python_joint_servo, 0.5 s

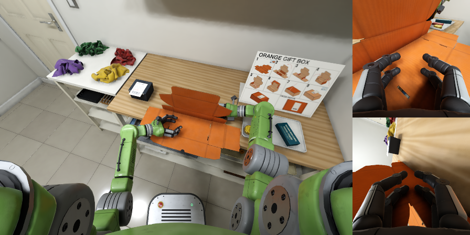R joints 26 -4 77 8 100 -111 98, 565 -186 951, 31 85 -43, 14 -48 -86, 13, tips 18 -15 147, 18 14 147, -18 15 147, -18 -13 146. L joints 4 -24 46 67 96 -84 29, 503 -2 909, 37 -88 -31, -92 -39 0, 46, tips 18 31 146, 18 -31 147, -18 -33 146, -18 30 146. Torso joints 742. Base. Head 0 56. Camera 100 0 1577, 56 0 -83, 0 -100 0
right.servo_j([0.459, -0.073, 1.342, 0.133, 1.751, -1.942, 1.706])
right.gripper.move(0.013)
right.move_thumb(0.018, -0.015, 0.147)
right.move_index(0.018, 0.014, 0.147)
right.move_middle(-0.018, 0.015, 0.147)
right.move_ring(-0.018, -0.013, 0.146)
left.servo_j([0.062, -0.419, 0.798, 1.163, 1.674, -1.471, 0.502])
left.gripper.move(0.046)
left.move_thumb(0.018, 0.031, 0.146)
left.move_index(0.018, -0.031, 0.147)
left.move_middle(-0.018, -0.033, 0.146)
left.move_ring(-0.018, 0.030, 0.146)
torso.move(0.742)
base.move(0.000, 0.000, 0.000)
head.move(0.001, 0.977)

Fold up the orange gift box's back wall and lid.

right.servo_j([0.485, 0.294, 0.974, 0.017, 1.811, -1.897, 1.856])
right.gripper.move(0.014)
right.move_middle(-0.018, 0.014, 0.147)
right.move_ring(-0.018, -0.015, 0.147)
left.servo_j([0.057, -0.420, 0.790, 1.157, 1.657, -1.462, 0.495])
left.move_index(0.018, -0.030, 0.147)
left.move_middle(-0.018, -0.036, 0.147)
left.move_ring(-0.018, 0.035, 0.148)
